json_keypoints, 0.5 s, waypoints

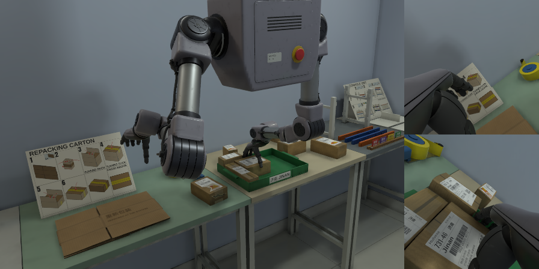R 427 -285 883, -2 1 -100, 100 -2 -2, 96, tips 15 -16 121, 27 112 120, 5 111 124, -17 111 120, -40 102 103. L 329 321 1121, 31 0 -95, -95 0 -31, 96, tips 15 12 123, 26 -105 124, 5 -106 125, -16 -106 122, -40 -102 103. Base. Camera -778 650 1548, 84 -45 -32, -49 -87 -6
{"right": {"points": [428.9, -286.7, 1002.6, 369.1, -284.0, 883.6, 485.1, -286.1, 881.8], "thumb": [15.3, -15.9, 121.3], "index": [26.7, 112.0, 120.2], "middle": [5.0, 111.3, 123.6], "ring": [-16.6, 111.1, 119.7], "little": [-39.7, 101.8, 103.2]}, "left": {"points": [291.7, 320.3, 1235.5, 273.5, 320.6, 1103.5, 383.9, 320.5, 1139.3], "thumb": [15.0, 12.0, 123.1], "index": [25.9, -105.5, 124.4], "middle": [5.0, -106.2, 125.3], "ring": [-16.1, -106.3, 121.7], "little": [-39.7, -102.0, 103.2]}, "base": [0.0, 0.0, 0.000]}

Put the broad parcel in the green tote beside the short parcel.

{"right": {"points": [429.6, -286.6, 1001.6, 369.5, -284.1, 882.7, 485.4, -286.1, 880.6], "thumb": [15.3, -16.5, 120.1], "index": [26.7, 113.0, 120.2], "middle": [5.0, 112.4, 123.5], "ring": [-16.6, 112.2, 119.7], "little": [-39.7, 102.8, 102.2]}, "left": {"points": [292.0, 320.1, 1235.6, 273.9, 320.4, 1103.5, 384.2, 320.3, 1139.3]}, "base": [0.0, 0.2, 0.000]}
